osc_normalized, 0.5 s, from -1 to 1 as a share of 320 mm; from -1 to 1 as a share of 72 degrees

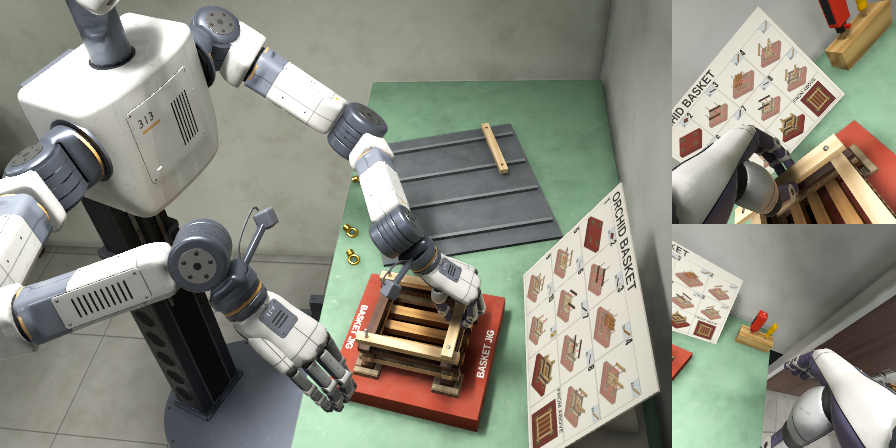R 599 -302 429, 0 0 -100, 100 0 0, 96, tips 15 -12 123, 21 106 124, 4 106 125, -13 107 122, -28 104 102. L 659 46 156, -1 6 -100, -99 -15 0, 14, tips 15 -32 124, 24 -61 125, 6 -60 126, -10 -43 56, -22 -41 51. Base. Camera 968 -679 1198, -43 57 -70, 86 49 -12

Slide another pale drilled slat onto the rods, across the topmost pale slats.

[0.000, 0.000, 0.000, 0.000, 0.000, 0.000, -1.00, 0.000, 0.000, 0.000, 0.000, 0.000, 0.000, 0.000, 0.000, 0.000, 0.000, 0.000, 0.000, 0.000, 0.000, 0.000, 0.000, 0.000, -0.020, 0.000, 0.000, 0.000, 0.47, -0.002, 0.077, 0.017, 0.006, -0.049, 0.009, 0.002, -0.055, 0.012, 0.000, 0.001, 0.005, -0.001, 0.002, 0.005, 0.000, 0.000, 0.000]
